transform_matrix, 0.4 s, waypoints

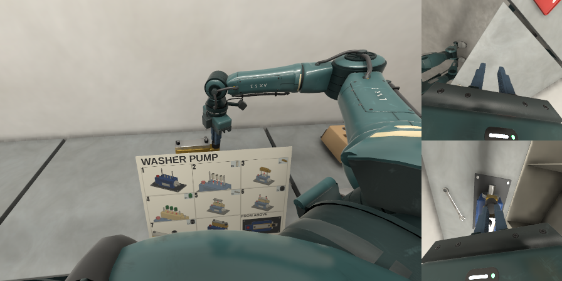R 456 -266 175, 0 0 -100, -100 4 0, 13. L 467 373 270, 0 1 -100, 100 0 0, 28. Base. Head -30 45. Camera 98 -40 589, 62 -35 -71, -50 -87 0
right matrix: -0.039 -0.999 -0.002 0.456 -0.999 0.039 -0.003 -0.266 0.003 0.002 -1.000 0.175; gripper: 0.013
left matrix: 0.000 1.000 -0.001 0.467 1.000 0.000 0.006 0.373 0.006 -0.001 -1.000 0.270; gripper: 0.028
base: 0.000 0.000 0.000
head: -0.519 0.784

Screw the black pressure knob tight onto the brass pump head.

right matrix: -0.177 -0.984 -0.003 0.457 -0.984 0.178 -0.002 -0.267 0.003 0.002 -1.000 0.176; gripper: 0.014
left matrix: 0.000 1.000 -0.002 0.468 1.000 0.000 0.007 0.372 0.007 -0.002 -1.000 0.270
